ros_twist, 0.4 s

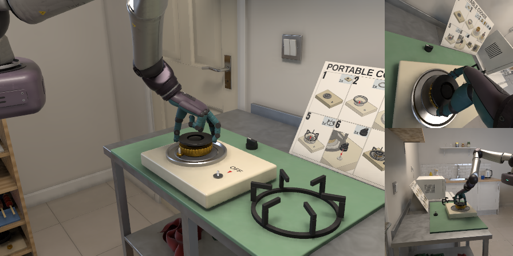R 516 0 968, -2 0 -100, 87 -50 -2, 88, tips 15 -4 125, 23 100 126, 6 99 125, -10 42 56, -22 41 51. Base. Camera 81 -839 1337, 43 84 -34, 88 -47 -5

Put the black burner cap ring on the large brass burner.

twist: {linear: {x: 0.001, y: -0.001, z: -0.021}, angular: {x: 0.00, y: 0.00, z: 0.00}}
gripper: {position: 0.073}
thumb: {thumb_x: 0.000, thumb_y: 0.000, thumb_z: 0.000}
index: {index_x: 0.000, index_y: 0.000, index_z: 0.000}
middle: {middle_x: 0.000, middle_y: 0.000, middle_z: 0.000}
ring: {ring_x: 0.000, ring_y: 0.000, ring_z: 0.000}
little: {little_x: 0.000, little_y: 0.000, little_z: 0.000}
cmd_vel: {linear: {x: 0.000, y: 0.000}, angular: {z: 0.000}}
